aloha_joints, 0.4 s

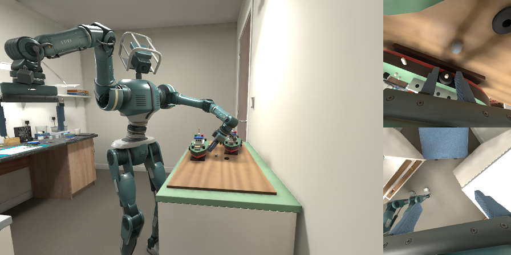R joints 138 15 122 86 31 62 109, 356 -579 264, 0 0 -100, 0 -100 0, 110. L joints 76 32 -96 66 -69 97 65, 445 199 63, -56 -16 -81, 49 -85 -17, 34. Torso joints 462. Base. Camera 995 -687 330, -61 78 -13, 79 62 0
[1.328, 0.565, -1.667, 1.143, -1.198, 1.698, 1.140, 0.31, 2.412, 0.264, 2.137, 1.507, 0.549, 1.076, 1.909, 1.00, 0.462, 0.000, 0.000, 0.000]

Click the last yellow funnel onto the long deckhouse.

[1.411, 0.580, -1.642, 1.146, -1.166, 1.784, 1.177, 0.38, 2.413, 0.263, 2.136, 1.509, 0.549, 1.075, 1.908, 1.00, 0.462, 0.000, 0.000, 0.000]
